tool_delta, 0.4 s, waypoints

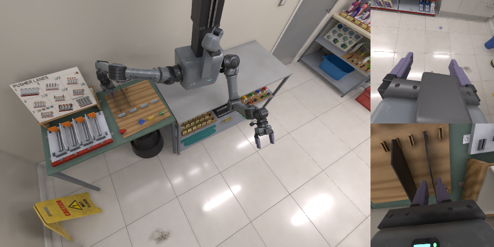R -569 1097 900, 0 100 0, -86 0 -52, 24. L 571 988 423, 26 62 -74, -94 0 -34, 94. Base. Camera 2075, 4 87 50, 100 -4 0

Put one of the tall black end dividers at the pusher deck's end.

R500501544 L500500500 B500500500
